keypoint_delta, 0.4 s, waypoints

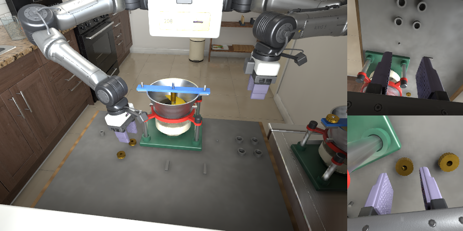R -161 496 540, 16 98 -6, -37 0 -93, 42. L 242 313 529, 0 100 0, -10 0 -99, 38. Base. Camera 549, 0 61 79, 100 0 0

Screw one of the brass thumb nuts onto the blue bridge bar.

R504526498501500500501500500 L500500500 B500500500
